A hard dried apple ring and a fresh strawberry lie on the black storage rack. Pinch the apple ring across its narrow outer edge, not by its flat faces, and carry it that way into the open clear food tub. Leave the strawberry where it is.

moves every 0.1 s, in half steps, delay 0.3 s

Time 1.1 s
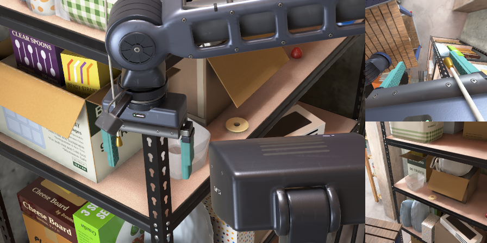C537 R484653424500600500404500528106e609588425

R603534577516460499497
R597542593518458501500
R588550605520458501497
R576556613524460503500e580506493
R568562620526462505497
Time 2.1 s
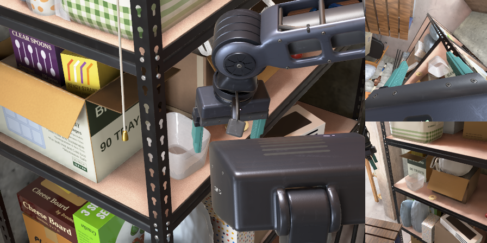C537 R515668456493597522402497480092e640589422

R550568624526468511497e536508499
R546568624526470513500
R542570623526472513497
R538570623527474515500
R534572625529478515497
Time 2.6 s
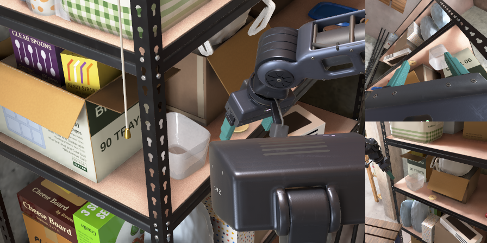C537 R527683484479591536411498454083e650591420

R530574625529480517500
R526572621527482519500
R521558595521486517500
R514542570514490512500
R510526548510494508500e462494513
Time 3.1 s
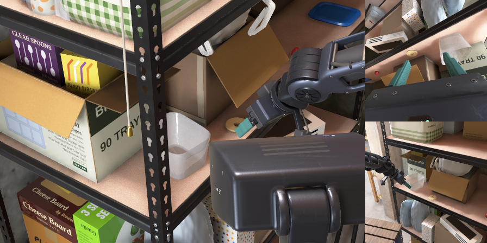C537 R534697509463580547421499439077e648590420

R507522540508494506500e466496513
R507520536508496506500e462496507
R505520534508496506500e454496502
R507518534506496506500e448496500
R505526540508494508500e438496510
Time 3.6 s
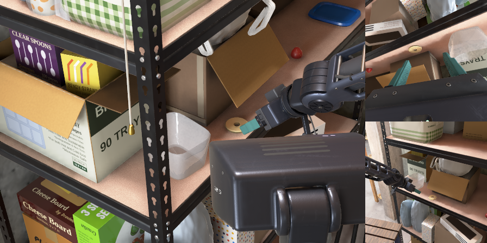C537 R536705521454572551425499433077e638589423

R506532554510492510500
R506540566512490510500
R501544574512488510500
R487548577508486508500
R473550577506486504500
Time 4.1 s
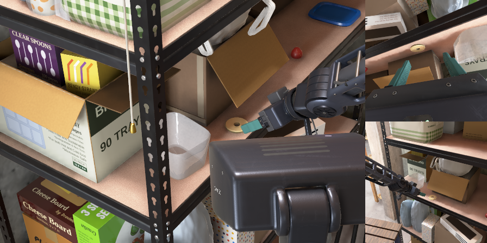C537 R537710530448567553428499430077e627588424

R461548575502484502500
R458542565500486500500
R464534551498488498500
R475522533
R487512518500496500500
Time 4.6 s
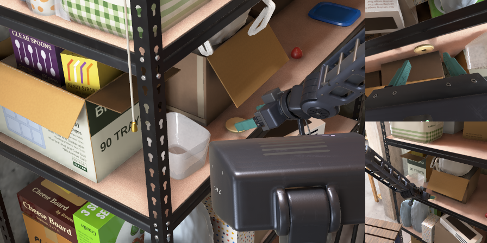C537 R533720545440562551435500424077e611589441

hold
hold
hold
hold
hold
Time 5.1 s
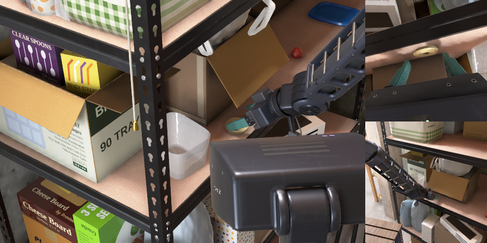C537 R529724550438563548439500421077e603591450

hold
hold
hold
hold
hold
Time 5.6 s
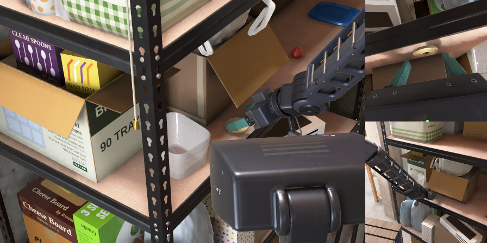C537 R529724550438563548439500421077e603591450

hold
hold
hold
hold
hold
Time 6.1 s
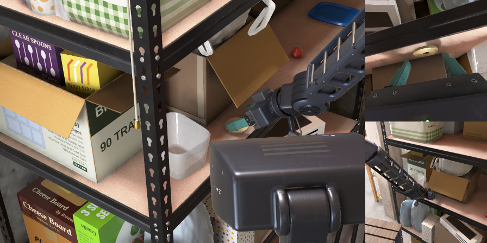C537 R529724550438563548439500421077e603591450

hold
R500500500500500500497
R496502502
R494504504
R490504504500500500497
R490506504
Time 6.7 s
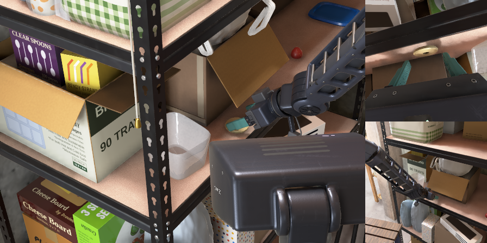C537 R529724550438563548439500421077e603591450

R490506504500500500497
R490508504
R492510502
R496512502
R498512500
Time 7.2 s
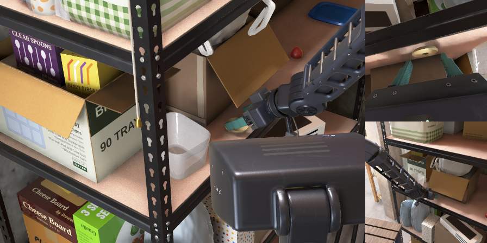C537 R527725551438563548439500421068e601592452

R500514500
R500514500
R500514500
R500510500
R500500500
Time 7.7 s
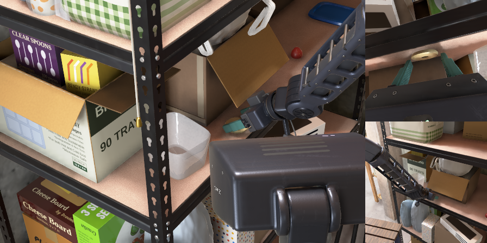C537 R526727551438563548439500421068e599593454

hold
hold
hold
hold
hold
R500500500500500500497
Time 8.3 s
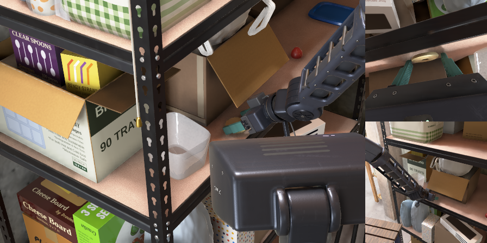C537 R526728551438563548439500421068e598593454

R500500500500500500496
R500498500
R500498500500500498497
hold
hold
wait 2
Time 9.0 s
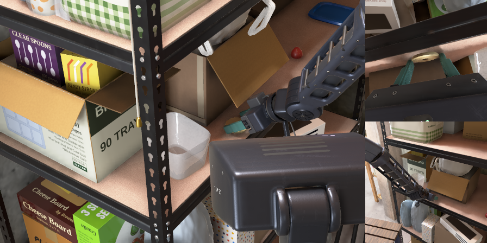C537 R526728551439563548439500421061e598593454

R500500500500500500497
R500500500500500500496
hold
hold
R500500500500500500497
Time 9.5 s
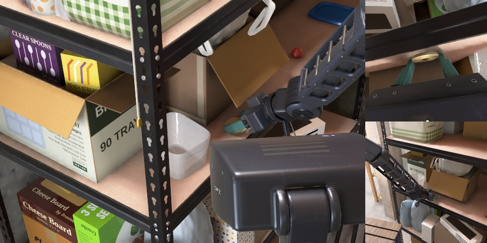C537 R526728551439563548439500421057e598593454

hold
hold
hold
R500500500500500500505
hold
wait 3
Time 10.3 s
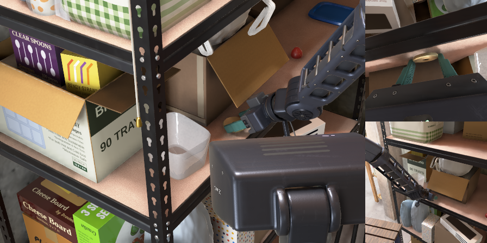C537 R526728551439563548439500421055e598593454

hold
R500500500500500500497
R500500500500500500496
hold
hold
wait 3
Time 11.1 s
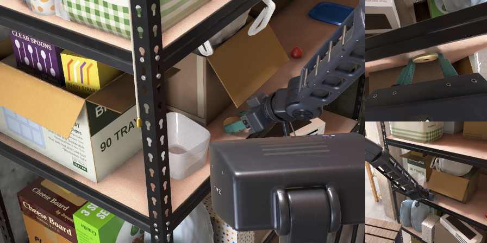C537 R526728551439563548439500421056e598593454

R500498500500500500497
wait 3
R506486494
R512472486
R517464469
R516464451498500500500
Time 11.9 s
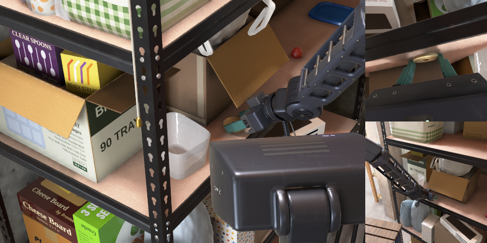C537 R526728551439563548439500421054e598593454

R516464431498500498500
R515460415498502496500
R507448412498504496500
R493440414498506498500
R473426425500508500500
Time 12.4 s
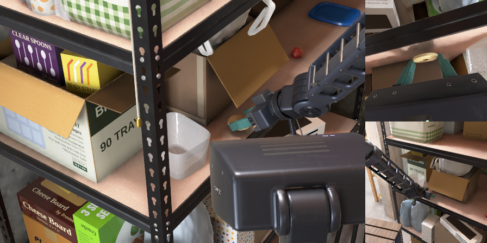C537 R529723546439563548439500421054e606590446

R458418433500510500500
R442420442500510500500
R430430452498510498500
R417450461494506494500
R407466469492504492500
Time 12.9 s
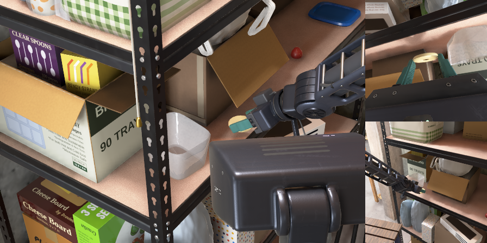C537 R527710529442564550435500424054e621588428

R397486473490500488500
R393500478488498486500
R395510482488498486500
R401512485488496488500
R422510489490498490500
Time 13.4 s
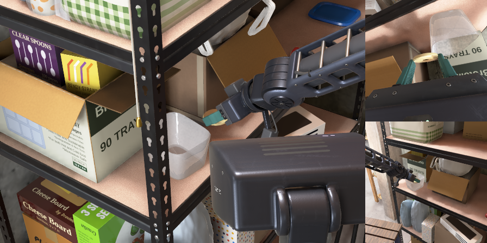C537 R513700521446568550432500427054e622588426

R442508492492498492500
R466504493
hold
hold
hold
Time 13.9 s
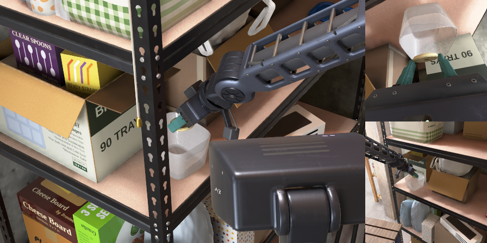C537 R493701518452576544433500426054e609589434

hold
R500512500496502496500
R500524500492504492500e476504509
R498540500486506486500e461506517
R498550500481508483500
R498556500479508481500
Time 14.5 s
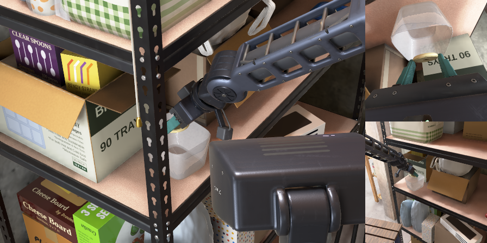C537 R491702517453577542433500426054e607589435

R498558500479508481500
R500556500479508481500
R500552498479508481500
R502542498483506483500
R502534496486504486500
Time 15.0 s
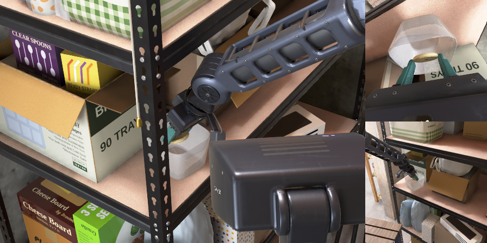C537 R491711517464587535429499429054e599590440

R502526496490502490500
R504524496490502490500
R504522496492502492500
R506522496492500490500
R506522496492500492500
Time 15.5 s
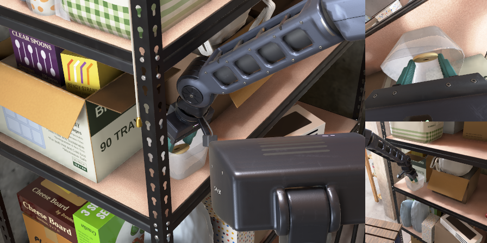C537 R491720517475593526427499432054e591593445

R506520494490500492500
R504520494490500492500
R504518496492500492500
R502514498
hold
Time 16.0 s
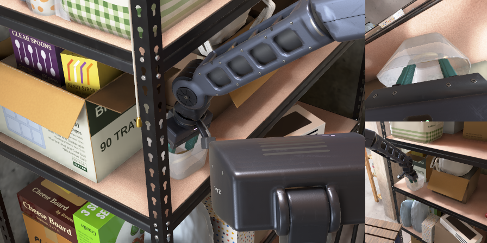C537 R492724516481596521426500432054e587594448

hold
hold
R502500498500500500509
hold
hold
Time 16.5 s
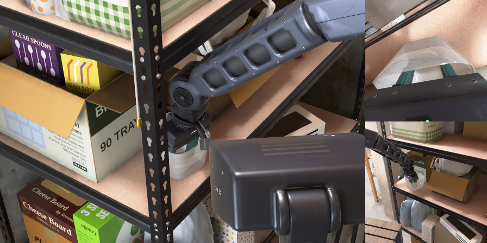C537 R492727516484597517426500433054e585595450

R500500500
R498498502
R496490504504500504500
R494480506508500508500
R494470506512500512500
R492464508514500514500
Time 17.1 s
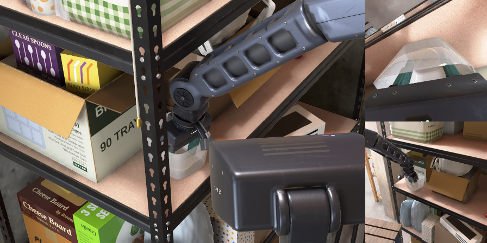C537 R493727516484597517426500433063e585595450

R492460508517498515500
R492454506517498517500
R496448504521494519500
R498440502523492521500
R500432500525490523500
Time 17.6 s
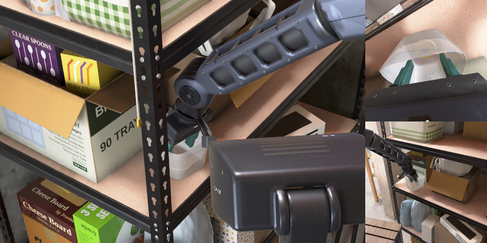C537 R491720517476594525426499432063e590593446

R502430500525490525522
R506432496525490523500
R514438492521490519500
R529446479514494514500
R547454466508496508500
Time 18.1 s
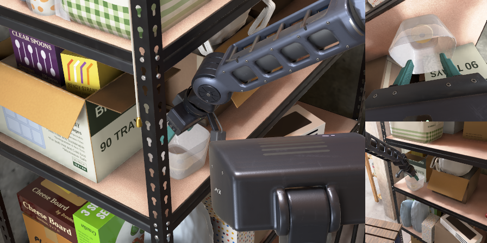C537 R491708517461584537430499428063e600590439

R559462456504498504500
R562468454
R555474460
R541482469
R525490481
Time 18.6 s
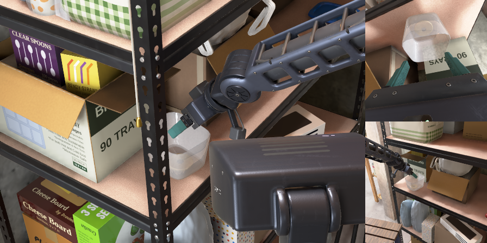C537 R498698512453577542433500426085e615588430

hold
hold
hold
hold
hold
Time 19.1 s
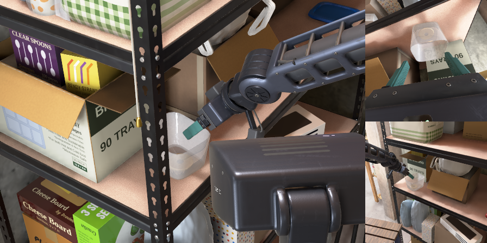C537 R505695507452577542433500425085e625588424

hold
hold
hold
hold
hold
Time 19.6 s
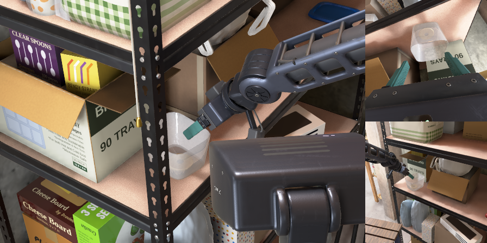C537 R505695507453577542433500425085e625588424

hold
hold
hold
hold
hold
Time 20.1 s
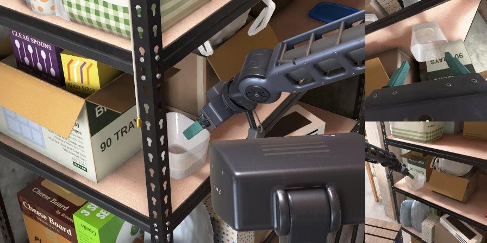C537 R505695507453577542433500425085e625588424

done
